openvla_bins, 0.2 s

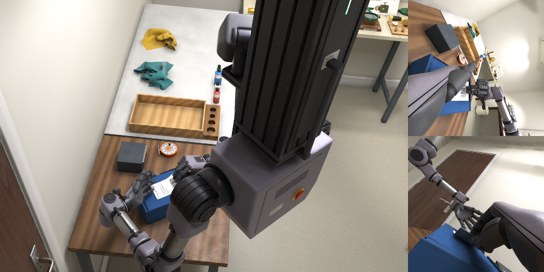R -109 178 1789, -78 62 10, -44 -42 -79, 0, tips 15 39 124, 21 50 125, 5 51 124, -12 43 56, -28 40 50. L -172 184 1671, 97 -23 9, 17 39 -91, 29, tips 56 -104 75, 30 -141 100, 5 -154 102, -20 -145 97, -44 -122 85. Base. Camera 1562, 6 -68 -73

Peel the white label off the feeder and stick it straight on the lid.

128 128 129 128 128 128 0 128 128 128 128 128 128 128 128 128 128 128 128 128 128 128 131 131 134 128 128 128 76 128 128 128 128 128 128 128 128 128 128 128 128 128 128 128 128 128 128
